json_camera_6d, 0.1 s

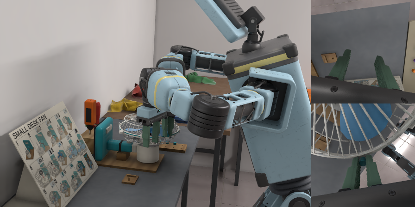R 46 114 1758, -2 97 22, 85 -10 52, 13. L -16 122 1482, -5 96 26, -52 20 -83, 46. Base. Camera 734, 5 -96 -26
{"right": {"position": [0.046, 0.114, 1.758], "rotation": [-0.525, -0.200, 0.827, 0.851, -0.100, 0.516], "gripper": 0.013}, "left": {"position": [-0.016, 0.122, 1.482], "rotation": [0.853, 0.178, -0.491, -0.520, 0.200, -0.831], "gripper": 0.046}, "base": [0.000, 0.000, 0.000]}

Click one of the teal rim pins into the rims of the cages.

{"right": {"position": [0.045, 0.112, 1.758], "rotation": [-0.526, -0.195, 0.828, 0.850, -0.093, 0.518], "gripper": 0.025}, "left": {"position": [-0.015, 0.122, 1.482], "rotation": [0.853, 0.178, -0.491, -0.520, 0.200, -0.831], "gripper": 0.046}, "base": [0.000, 0.000, 0.000]}
